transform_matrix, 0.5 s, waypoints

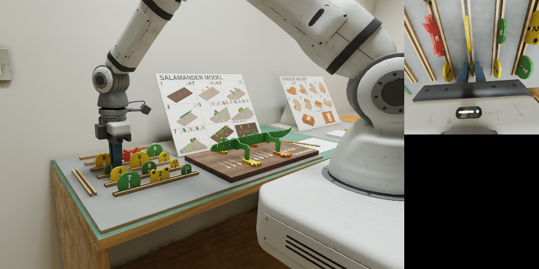R 572 277 39, 0 0 -100, -100 2 0, 14. Base. Camera -97 521 293, 76 -61 -24, -62 -78 2
matrix: -0.019 -1.000 -0.002 0.572 -1.000 0.019 -0.002 0.277 0.002 0.002 -1.000 0.039; gripper: 0.014
base: 0.000 0.000 0.000

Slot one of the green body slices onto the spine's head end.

matrix: -0.019 -1.000 -0.002 0.572 -1.000 0.019 -0.002 0.277 0.002 0.002 -1.000 0.038; gripper: 0.000
